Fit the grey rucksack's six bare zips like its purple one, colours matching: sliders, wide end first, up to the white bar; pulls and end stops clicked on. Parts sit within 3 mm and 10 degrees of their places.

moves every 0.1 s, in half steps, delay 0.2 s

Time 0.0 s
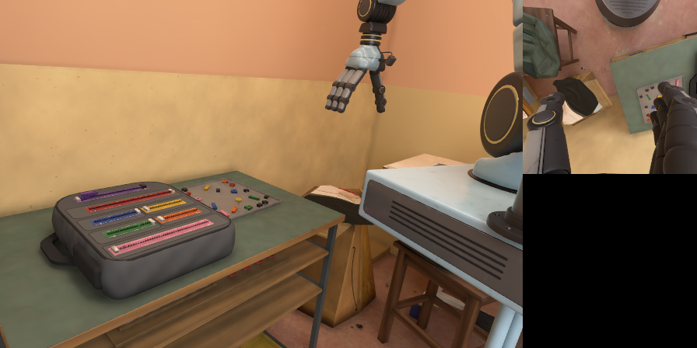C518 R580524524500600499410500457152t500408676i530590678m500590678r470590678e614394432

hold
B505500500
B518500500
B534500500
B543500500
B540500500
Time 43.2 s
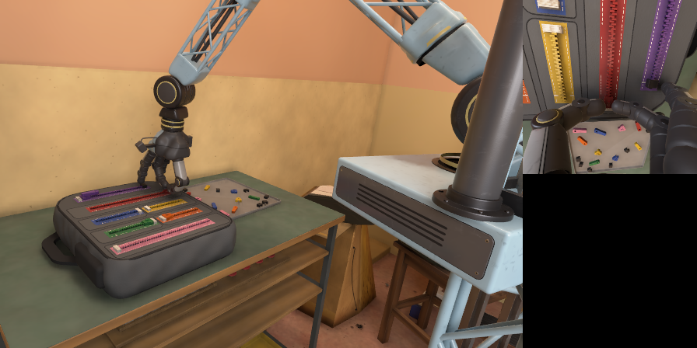C518 R443592483493600506428491569009t500481658i530595676m500513661r470595676e518434451

R537450533502482501500t500500501i500522486r500523485
R564456558500468500500t500502500i500515489m500501500r500517488
R584476578498460499500i500511492r500511492
R590492580498458499500t500502499r500506495
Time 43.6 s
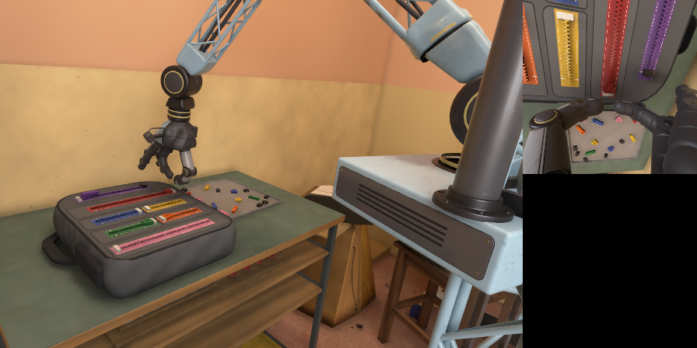C518 R450583489492599506420490559014t500479658i530617663m500517660r470618662e527427455

R590500580498456499500i500504497
R590500583500456500500t500501500
R593504583500456500500i500501499r500503497
R591510582500456500500r500503497
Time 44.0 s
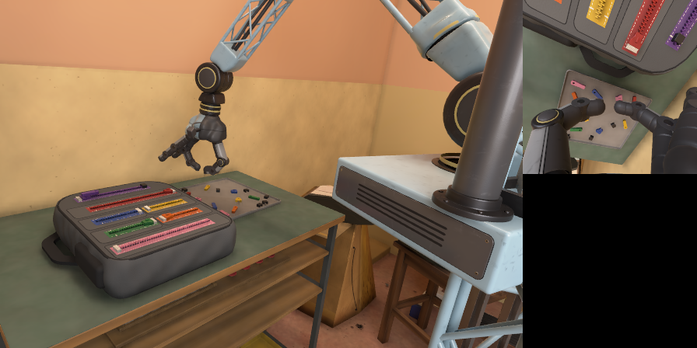C518 R469582506491600503406490531013t500481658i530625657m500517660r470620661e544425470

R585528577500460497500r500503497
R577548571500464497500i500502498
R559572555500470500500r500503497
R543586540500480500500r500503497
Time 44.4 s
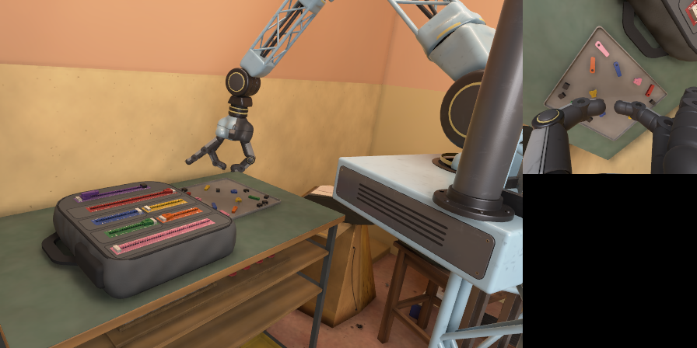C518 R486587522491600500400491502012t500481658i530622659m500517660r470619662e558430485

R526582522500490500500r500503497
R508564509r500503497
R503536502502498501500r500504496
hold
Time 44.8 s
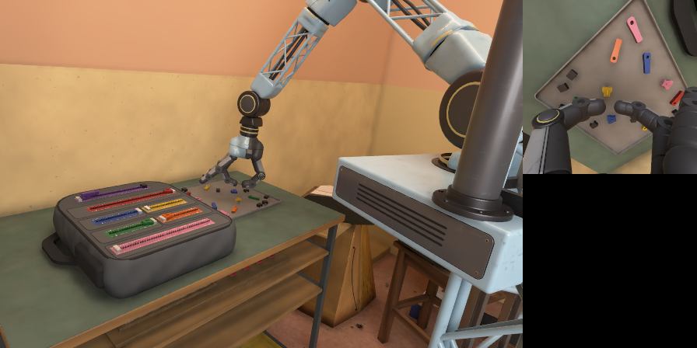C518 R492602527491600498401491492012t500481658i530622659m500517660r470616664e560439493

Rr500506495
hold
hold
Rr500505496
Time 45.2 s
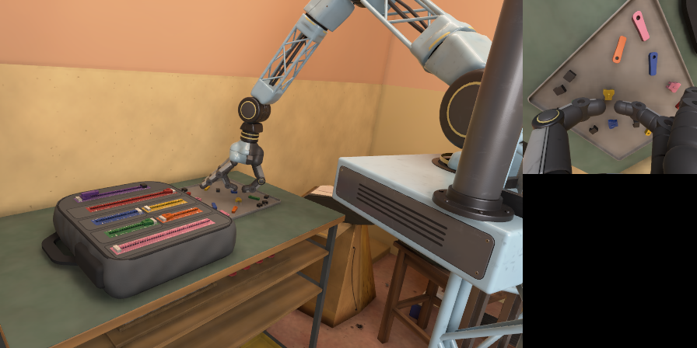C518 R493605527490600499401490492012t500481658i530622659m500517660r470617664e559442495

Rr500505496
Rr500505496
Rr500504496
Rr500503497
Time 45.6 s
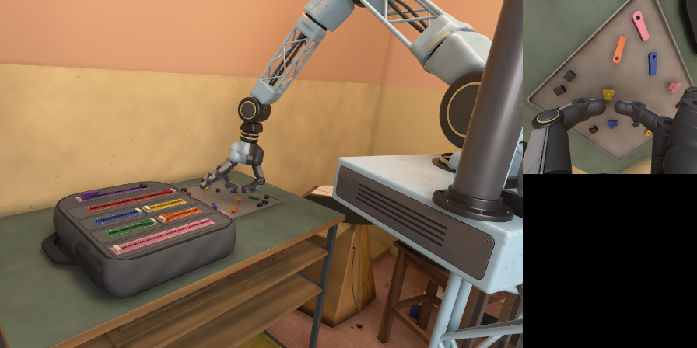C518 R493605527490600499401490492012t500481658i530622659m500517660r470621660e559442495

Rt500501500i500502498m500499500
R498510499
R498522499500502500500t500502499i500501499m500497499r500497502
R498530499t500502500i500503497m500498500r500501500e490522510
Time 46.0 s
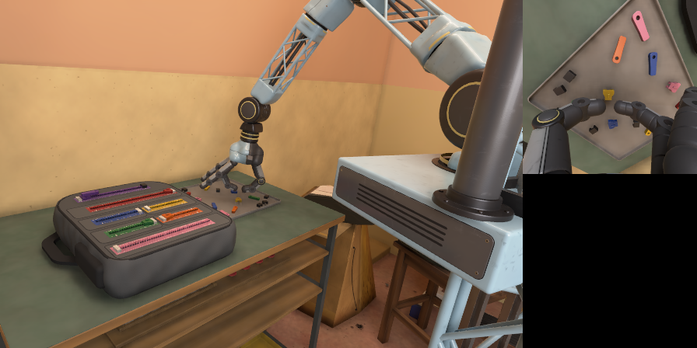C518 R492606527490600499401490492011t500482658i530622660m500516660r470624657e558442495

R500528500t500501499i500503497m500499499r500501500e490522510
R500518500t500500501m500500501e494514505
Rt500499500m500499500e496506502
Rt500502499i500501499m500497499r500497503
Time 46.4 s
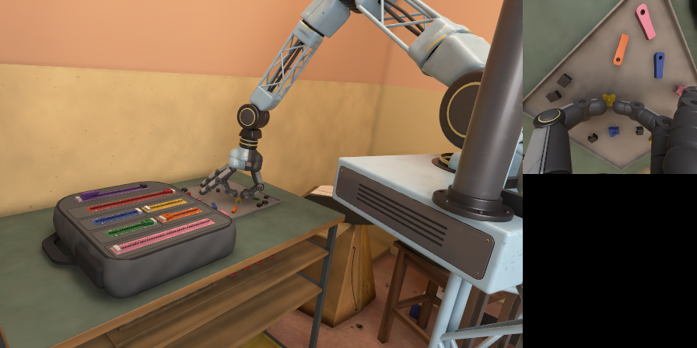C518 R492611527490600499401490493008t500483657i530621660m500515659r470625657e556446497

Rt500502500i500504496m500498500r500501499
Rt500505500m500496500r500502498
Rm500496501
R500500500t500504500m500496500
Rt500504500m500496500
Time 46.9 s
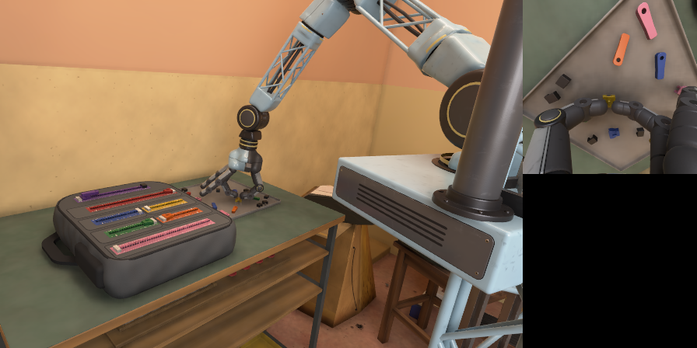C518 R492611527490600499401490493002t500486658i530620661m500511660r470624658e556446497

R500504500t500501500m500499500
R500508500t500501499i500503497m500497498r500498502
Rt500501499i500500499m500496498r500494505
Ri500498501m500495498r500493506
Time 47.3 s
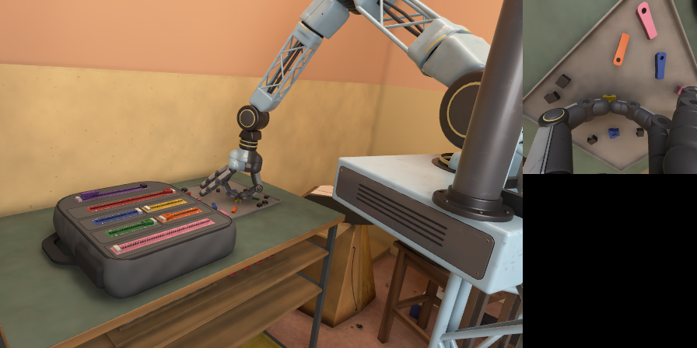C518 R492611527490600499401490492000t500488658i530620661m500509660r470625657e556446497

Ri500498502r500493506
Ri500499500r500492506
Rt500502499i500501499r500495504
R500494500t500504499i500500499m500492496r500497502
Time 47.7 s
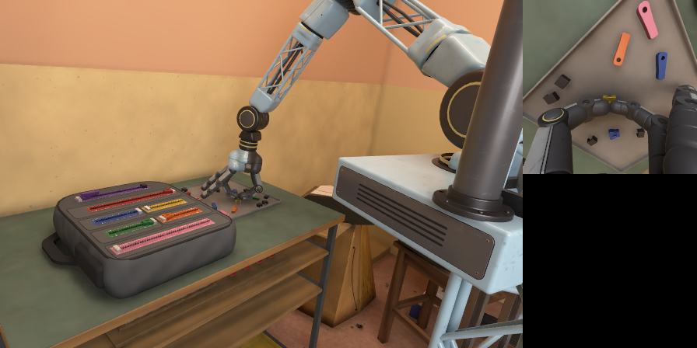C518 R492612527490600499401490492000t500488657i530614666m500509660r470618663e556447497

R500480500t500505498i500500499m500490495r500495504
R500452497500502500500i500499500m500490494r500494504
R498428493i500501500r500494504
R488406479500510500500
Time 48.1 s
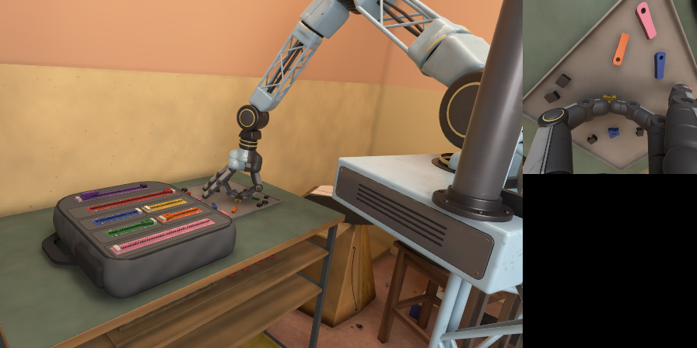C518 R492609527490600499401490493000t500488658i530607671m500508660r470611668e557443495

R476396459500518500500i500503498r500496502
R458404433500530500500i500499500
R447428410498538499500i500497502r500496502
R441460403498542499500r500495502
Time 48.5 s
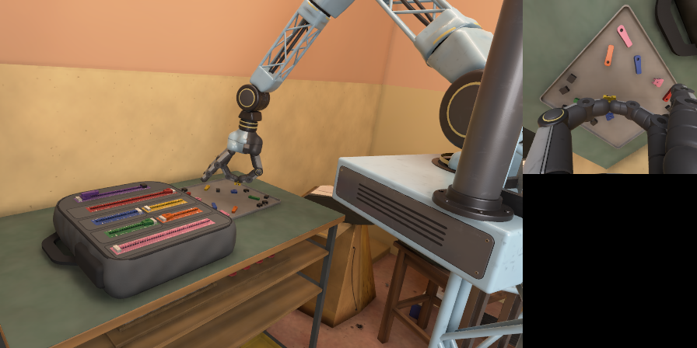C518 R490593523490599500401490500000t500488658i530608670m500508660r470606671e559432488

R442482404498542499500i500496502r500495502
R444494405498542499500i500499501r500495502
R444498408500542500500i500499500r500495502
R446500409500540500500i500499500
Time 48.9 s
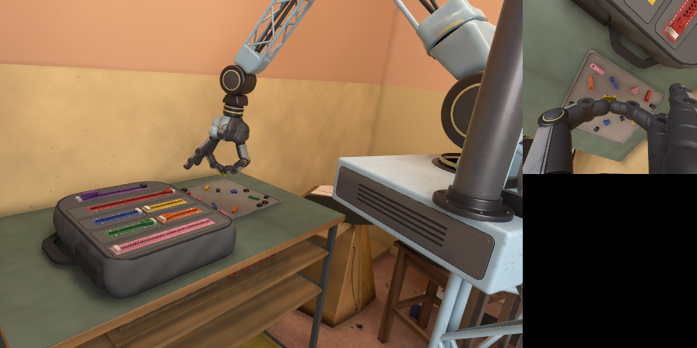C518 R477582502491600503406491532000t500488658i530604673m500508660r470599674e545421466

R446500409500540500500i500502499
R445500411500540500500
R452508424500532500500
R469524449500522500500
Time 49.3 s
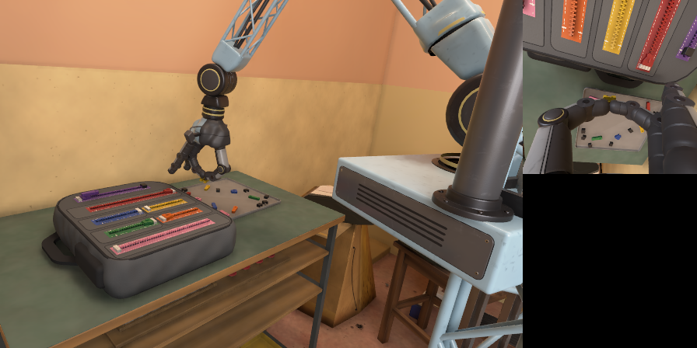C518 R466582483493600506419491558000t500488658i530601674m500508660r470595676e532419449

R486528475499512502500
R494516491
R500502497
hold
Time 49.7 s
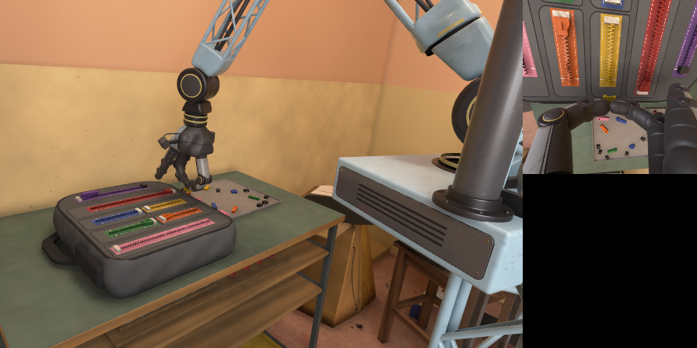C518 R459586473493600506428491569000t500488658i530606672m500508660r470595676e526422444

R500500500500500500500
hold
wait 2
R502514501500498500500
R502528501
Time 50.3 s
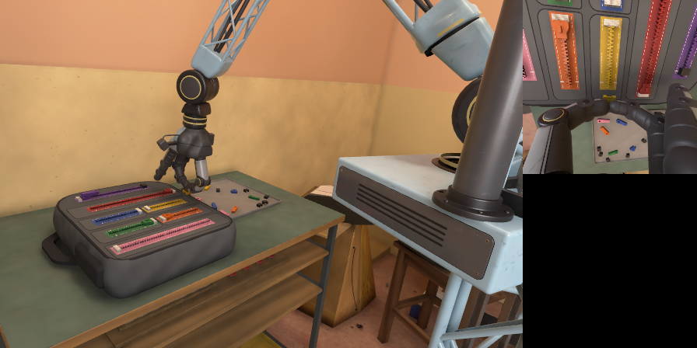C518 R459586473493600506428491569000t500488658i530606672m500508660r470595676e526422444

R502532501500498500500
R498522499
R495510494
R490506487t500506497
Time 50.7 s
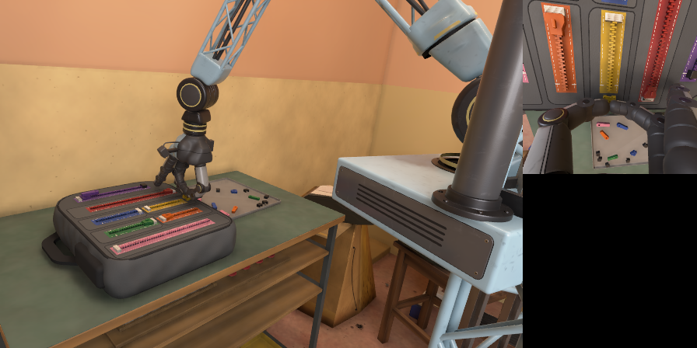C518 R459592473493600506428491568000t500488658i530606672m500508660r470595676e523425445

R485504484
R483504482
R478504479
R472502471e486506485
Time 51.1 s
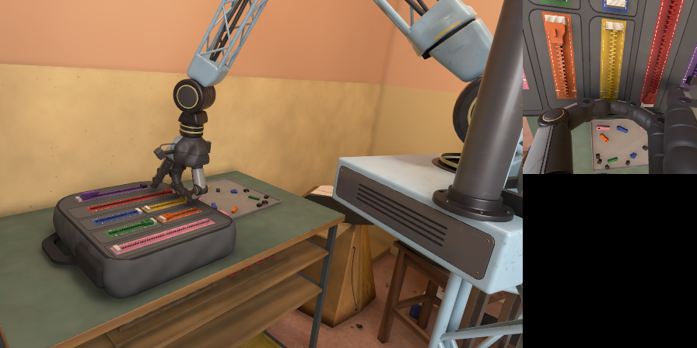C518 R457592471493600506428491568000t500489657i530606672m500509660r470595676e521426443

R460502457e478510476
R450502447e473512467
R443502442e469514461
R450502447e472514464
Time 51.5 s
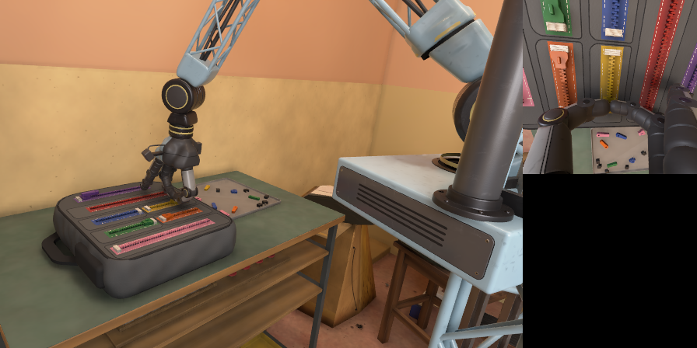C518 R450592463493600506427491568000t500489657i530606672m500509660r470595676e518427439

R462502461e479510474
R476500475e489506484
R487500488e495504494
hold
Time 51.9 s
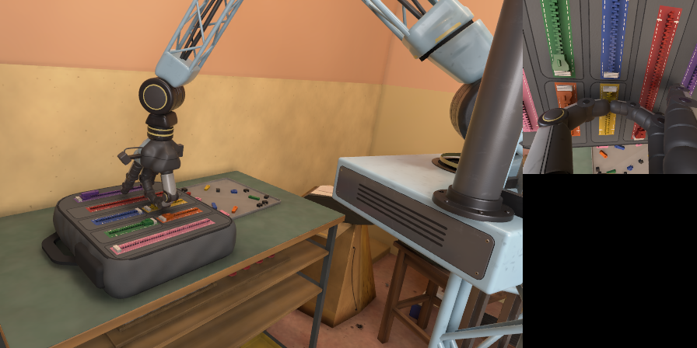C518 R442592455494600506428491568000t500489657i530606672m500509660r470595676e513429433

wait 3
Rt500503499i500501499m500494497
Rt500500499i500501500m500499500
Rt500499500m500501500
Ri500501499
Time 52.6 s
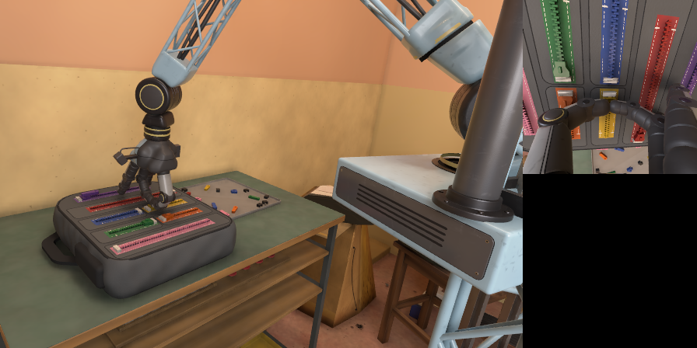C518 R441592454493600506428491568000t500488657i530605672m500509660r470595676e513429433

Rt500496501i500507495m500504500r500510495
Rm500504500
Rt500495500i500505497m500504500
Rt500496500
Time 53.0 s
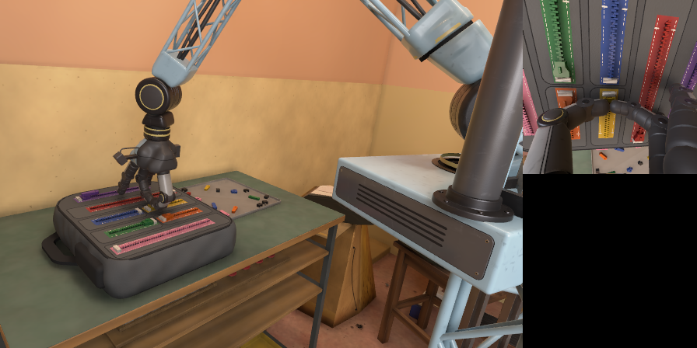C518 R441592454493600506428491568001t500487657i530608670m500511660r470600674e513429433

Rt500496500
Rt500498500
hold
hold
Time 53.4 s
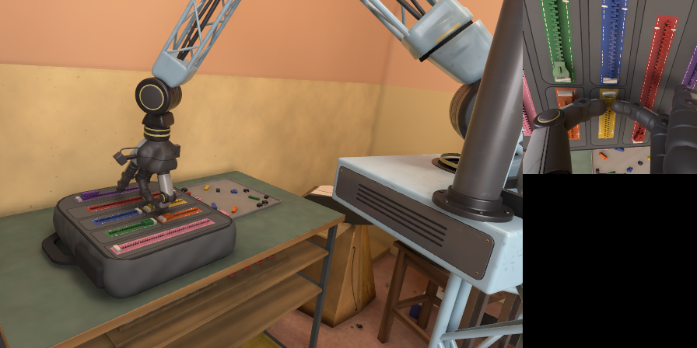C518 R441592454493600506428491568008t500482657i530612668m500514661r470605671e513430433

R504480505t500498501i500506495m500503500r500509494
R508460513500502500500i500507495r500513491
R522448544500508500500t500499501i500510492r500515490
R539458575500512500500r500511492
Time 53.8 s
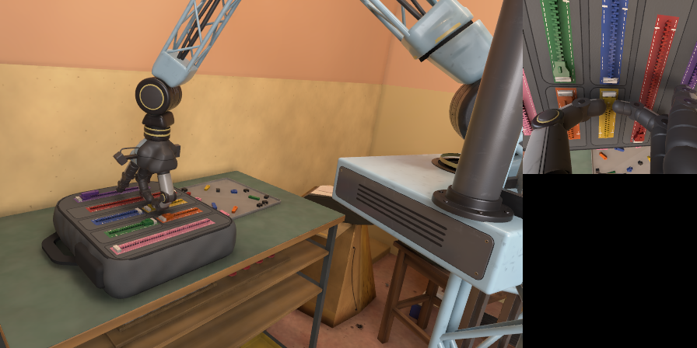C518 R441589455493600506428491568011t500481658i530613667m500515661r470609668e516427433

R550474600500516500500i500506495r500507494
R555490607500518500500t500501500i500504496
R555498609500518500500r500503498
R556502612500518500500
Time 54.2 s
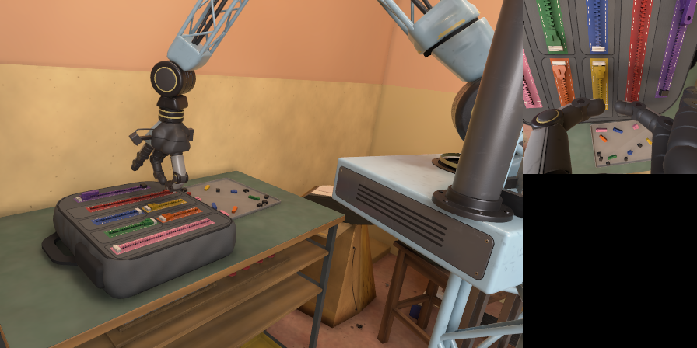C518 R448582468493600507433490574013t500481658i530622660m500517661r470622659e522423438

R557500613500518500500i500505496
R556500612500520500500i500505496
R554500611500520500500
R554500611501518498500i500500499
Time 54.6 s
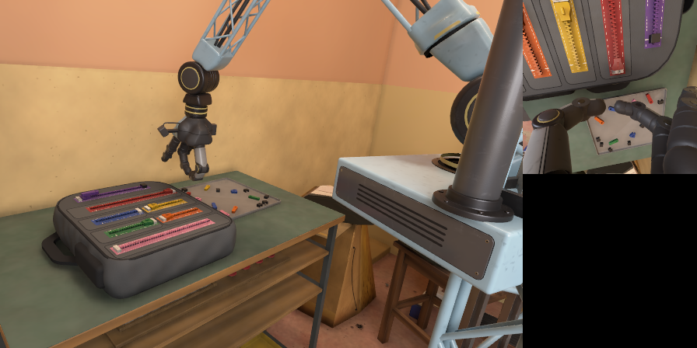C518 R461582494494600508445491583012t500481658i530623659m500517661r470625657e529424452

R557500611501518498500
R555500609500518500500i500502498
R555506609502518501500i500503497
R552516607502518501500i500503497
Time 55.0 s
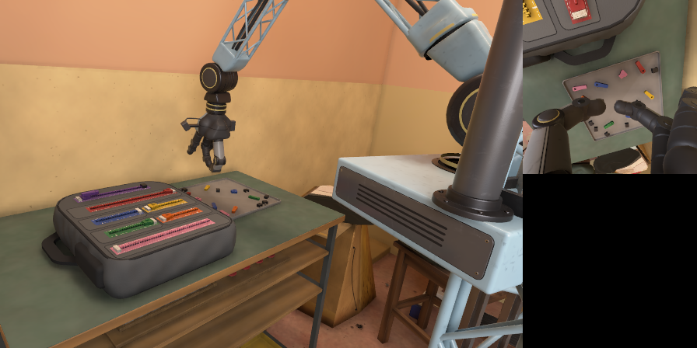C518 R472582517496600508456491590012t500481658i530620661m500517661r470625657e535426463

R549536597500516500500i500503497
R544552588500514500500i500503497
R535572567503512500500i500503497
R522582544503508500500
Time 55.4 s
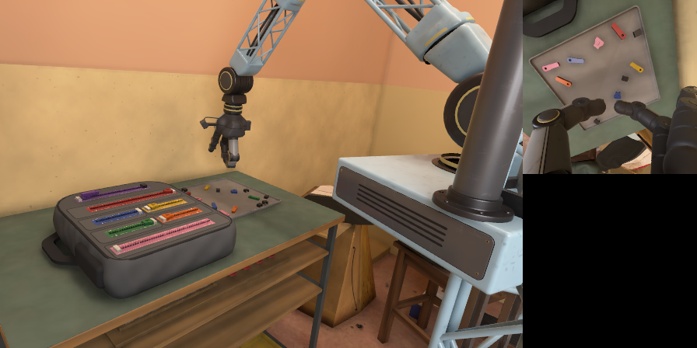C518 R483587538497600508468491594012t500481658i530620662m500517661r470625657e538434475

R512576521i500503497
R503558510i500503497
R500530500502500501500i500503497
R498510499
